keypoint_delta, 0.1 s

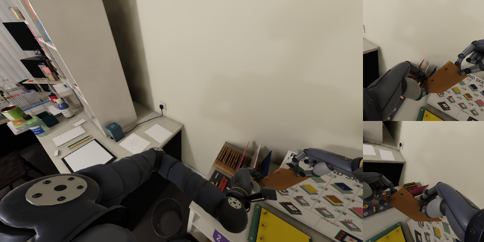R 395 396 209, -18 98 5, -7 -6 100, 0, tips 15 40 125, 23 55 125, 6 55 126, -10 42 56, -22 42 51. L 293 464 203, 85 52 6, 7 2 -100, 15, tips 15 -32 125, 24 -61 126, 6 -62 126, -10 -40 66, -21 -39 59. Base. Camera 739, 0 64 77, 100 0 0

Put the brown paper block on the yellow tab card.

R500500500t502519492i498491497m499491495r500500500l500500500 L500500500499500510500500490t500496500i500506500m500505500r500500500l500500500
